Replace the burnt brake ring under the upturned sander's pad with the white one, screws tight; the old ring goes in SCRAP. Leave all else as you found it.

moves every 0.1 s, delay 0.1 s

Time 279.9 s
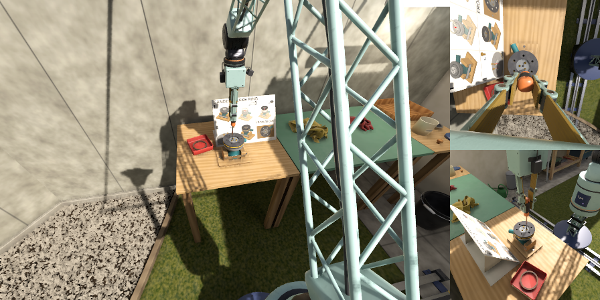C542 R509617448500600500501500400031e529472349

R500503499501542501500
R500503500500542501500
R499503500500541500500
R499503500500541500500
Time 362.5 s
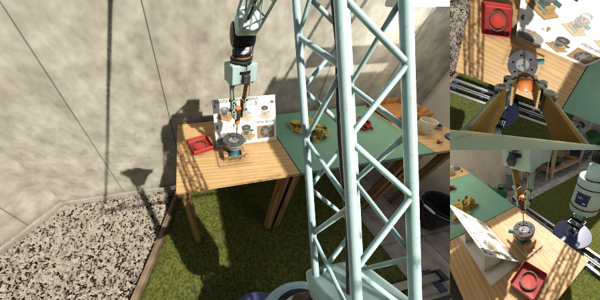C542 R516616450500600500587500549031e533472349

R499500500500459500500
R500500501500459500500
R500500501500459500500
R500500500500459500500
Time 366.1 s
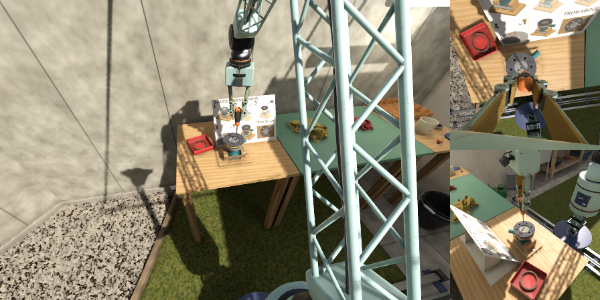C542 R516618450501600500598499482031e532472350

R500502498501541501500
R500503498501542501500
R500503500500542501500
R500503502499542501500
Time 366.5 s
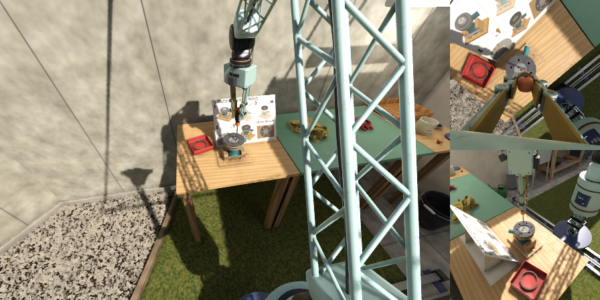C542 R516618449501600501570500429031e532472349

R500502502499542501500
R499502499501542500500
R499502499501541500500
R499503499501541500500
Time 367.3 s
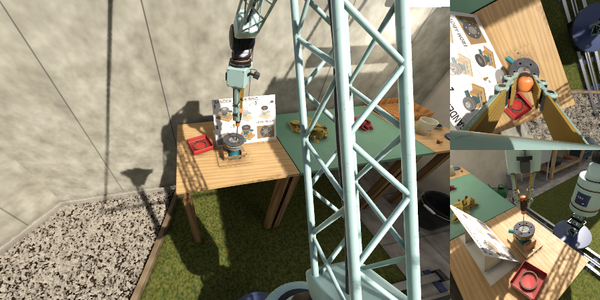C542 R516618449500600500457500410031e532472350

R500502500500541500500
R500501500500537500500
R500497500500523500500
R500493500500504500500
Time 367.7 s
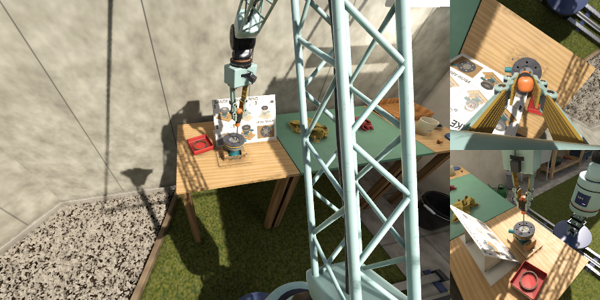C542 R516618449500600500414500449031e533472350

R500493500500482500500
R500497500500466500500
R500500500500460500500
R500500500500460500500
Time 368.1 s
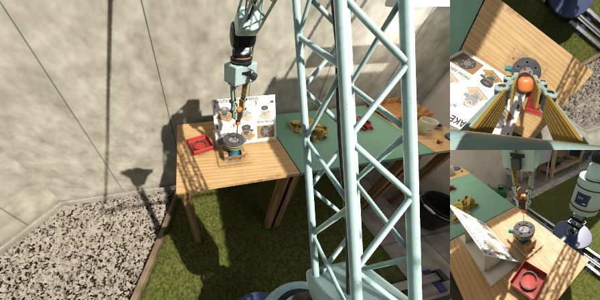C542 R516616449500600500425500434031e533471349

R500500499500460500500
R500499499500460500500
R500499500500459500500
R500500500500459500500
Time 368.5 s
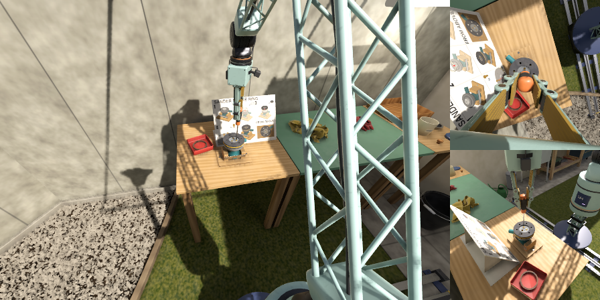C542 R516616449500600500476500403031e533471349

R500500499500459500500
R501500500500459500500
R501499500500459500500
R501500500500459500500
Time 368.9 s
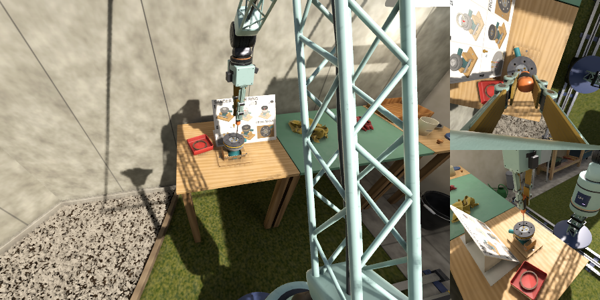C542 R516616449500600500536500407031e533471349

R500499500500459500500
R500500501500459500500
R500500501500459500500
R500500501500459500500
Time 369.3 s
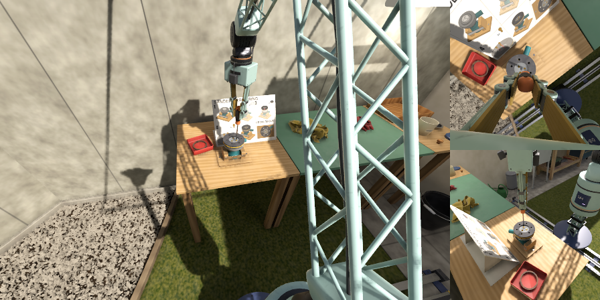C542 R516616449500600500583500444031e533471349

R500500501500459500500
R500500501500459500500
R500500500500459500500
R500500501500459500500
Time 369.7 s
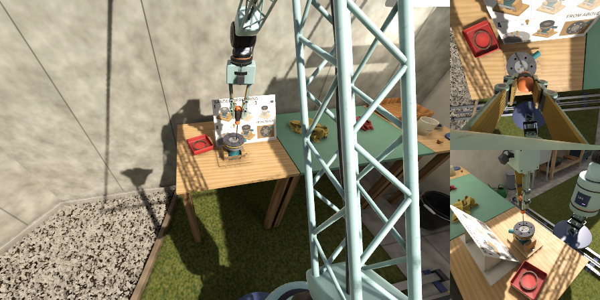C542 R516616450500600500600500502031e533472349

R500500501500459500500
R499500500500459500500
R499499499501459500500
R500500499501459500500
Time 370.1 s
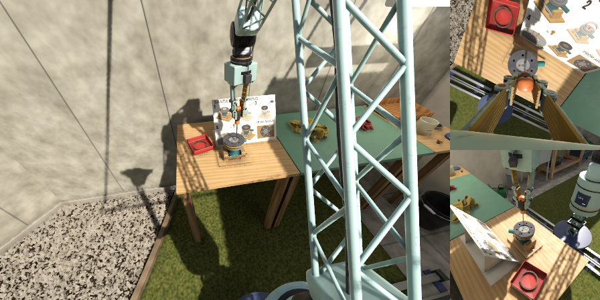C542 R516616450500600499580500560031e533472349

R500500500500459500500
R500500500500459500500
R499499500500459500500
R499499500500459500500
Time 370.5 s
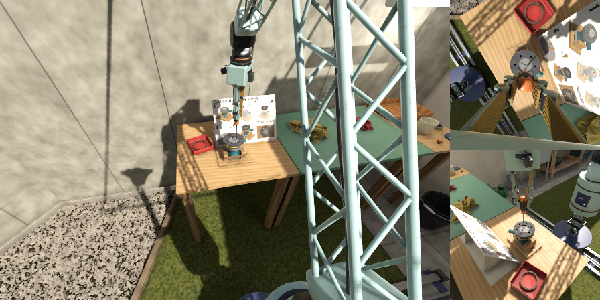C542 R516616450500600500531500595031e533472349

R500500501500459500500
R500500500500460500500
R499499500500460500500
R499500500500464500500
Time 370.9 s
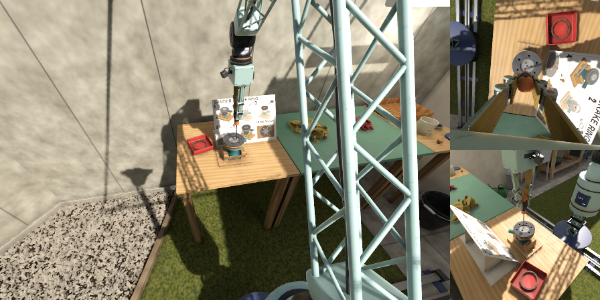C542 R516616450500600500472500596031e533472349

R500500500500479500500
hold
hold
R500500500500500500500
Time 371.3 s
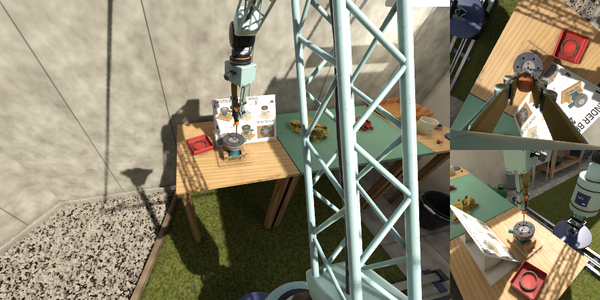C542 R516616450500600500441500581031e532472349

R500500500500499500500
hold
hold
R500503500
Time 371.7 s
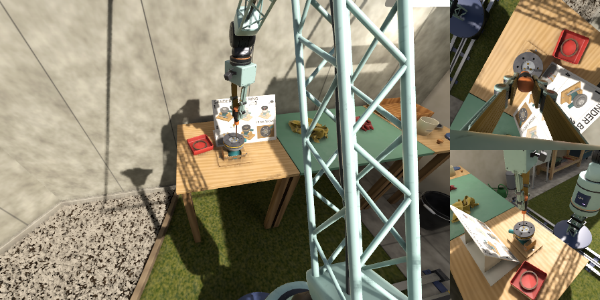C542 R516616450500600500441500581031e532472349

R501506500
R501507500
R500505499500503500500
R499503500500517500500
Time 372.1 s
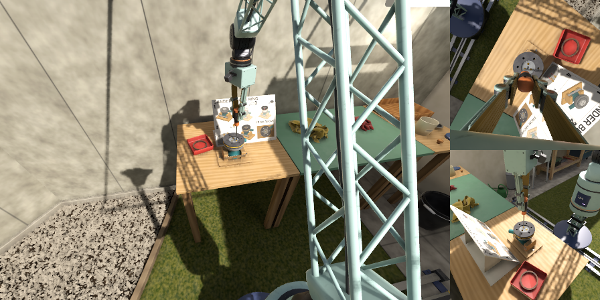C542 R516618450500600500441500581031e532472350

R499503500500532500500
R501503499500540501500
R501503499500542501500
R501503499500542501500
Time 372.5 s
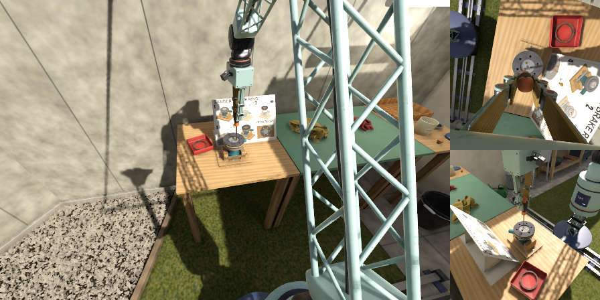C542 R516618450501600500476500597031e532472350

R499503500499542500500
R500503500499542500500
R499503499500542500500
R501503500499542501500
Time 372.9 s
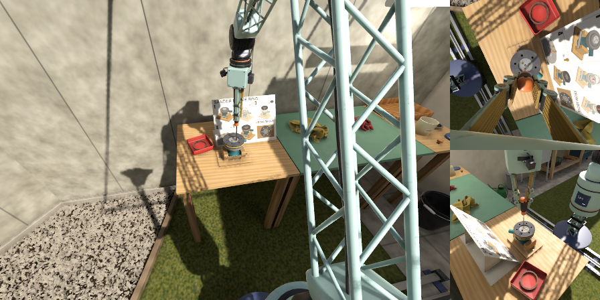C542 R516618450501600501537499593031e532472350

R500503499500542501500
R500503501499543501500
R498503499500543500500
R499503499500540500500
